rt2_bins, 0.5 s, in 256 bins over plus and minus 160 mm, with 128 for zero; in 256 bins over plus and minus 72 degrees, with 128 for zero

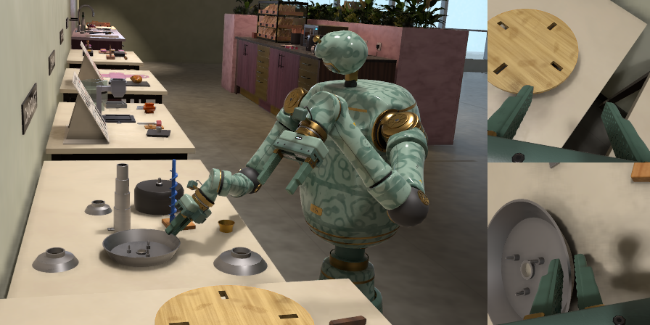R 555 -174 44, 60 -27 -75, -79 -36 -50, 15. L 551 375 348, 69 15 -71, 21 -98 0, 78. Base. Camera 1249 1429 708, -49 -84 -24, -87 49 5

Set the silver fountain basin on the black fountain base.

0 140 122 114 128 128 128 220 128 128 128 128 128 128 74 128 128 128
